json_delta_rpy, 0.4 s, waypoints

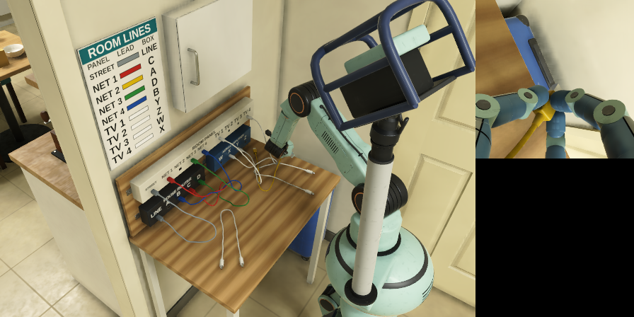R 504 -368 48, 23 -75 -62, -78 -52 34, 7, tips 0 -15 146, 4 2 145, -13 9 146. Base. Camera -186 913 1200, 46 -61 -64, -80 -60 -1

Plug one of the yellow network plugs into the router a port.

{"arm": {"position": {"x": -42.3, "y": 6.7, "z": 54.4}, "rotation": {"roll": -9.5, "pitch": -2.8, "yaw": 0.4}, "grip": 0.00, "thumb": {"thumb_x": 0.0, "thumb_y": 9.0, "thumb_z": -4.0}, "index": {"index_x": -6.0, "index_y": -3.0, "index_z": -3.0}, "middle": {"middle_x": 10.0, "middle_y": -8.0, "middle_z": -6.0}}, "base": {"forward": -0.1, "left": 0.0, "turn_left": 0.0}}
